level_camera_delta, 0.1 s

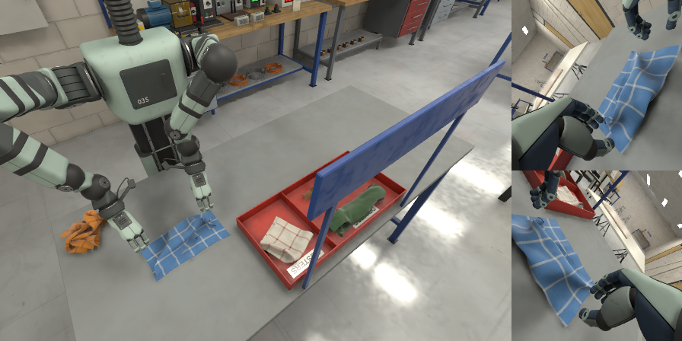R -350 695 387, 0 100 -1, 74 0 -67, 27, tips 13 20 104, 18 59 105, 4 59 105, -11 60 102. L -188 696 520, -2 100 1, -42 -2 91, 28, tips 13 -19 104, 18 -60 105, 3 -59 105, -10 -59 102. Base. Camera 770, -1 72 69, 100 1 0

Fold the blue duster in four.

R501505509500513500500t500500500i500499500m500500500r500500500 L497504504500485500499t500500500i500500500m500499500r500500500 B500500500
